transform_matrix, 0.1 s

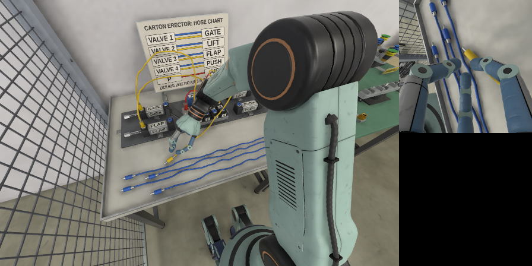R 364 195 56, -34 65 -68, 32 -61 -73, 16, tips 0 -16 147, 14 8 146, -13 8 146. Base. Head -17 53. Camera 52 188 553, 58 -18 -80, -29 -96 0
matrix: 0.887 0.317 -0.336 0.364 0.462 -0.606 0.648 0.195 0.002 -0.730 -0.684 0.056; gripper: 0.016; thumb: 0.000 -0.016 0.147; index: 0.014 0.008 0.146; middle: -0.013 0.008 0.146
base: 0.000 0.000 0.000
head: -0.297 0.923

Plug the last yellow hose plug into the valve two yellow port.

matrix: 0.899 0.301 -0.319 0.367 0.439 -0.614 0.656 0.189 0.002 -0.730 -0.684 0.062; thumb: 0.000 -0.015 0.147; middle: -0.014 0.008 0.146
